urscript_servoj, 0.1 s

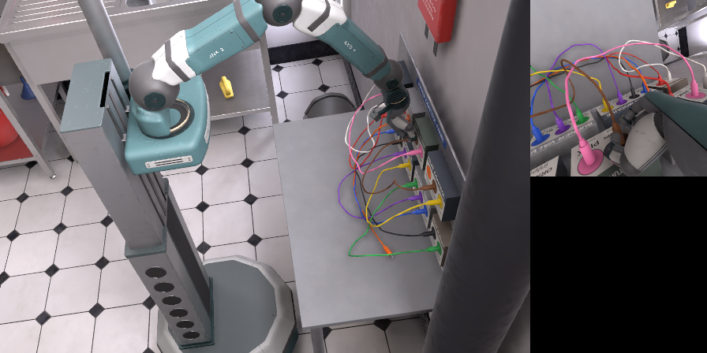R joints -4 58 85 20 -111, 682 6 249, 49 -53 -69, -14 74 -66, 0, tips 21 37 106, 18 58 108, 7 46 63. Torso joints 900. Camera 325 -975 1359, -4 64 -76, 99 -9 -13
servoj([-0.0679, 1.0131, 1.4766, 0.3405, -1.9402])
rq_move(255)
set_thumb([0.021, 0.037, 0.106])
set_index([0.018, 0.058, 0.108])
set_middle([0.007, 0.046, 0.063])
set_torso([0.900])

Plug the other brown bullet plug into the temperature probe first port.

servoj([-0.0676, 1.0131, 1.4703, 0.3377, -1.9372])
set_thumb([0.021, 0.036, 0.106])
set_index([0.018, 0.057, 0.108])
